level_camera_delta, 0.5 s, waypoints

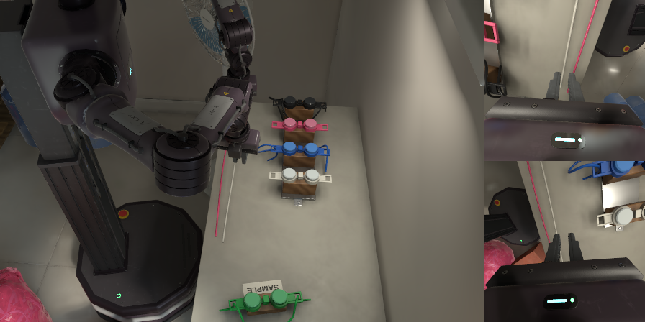R -11 915 799, 6 98 20, 98 -2 -19, 14. L -16 978 1068, -1 100 0, -100 -1 -4, 14. Base. Camera 1057, 0 76 65, 100 1 0

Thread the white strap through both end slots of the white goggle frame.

R462546400484492504500 L496551497500509499500 B500500500
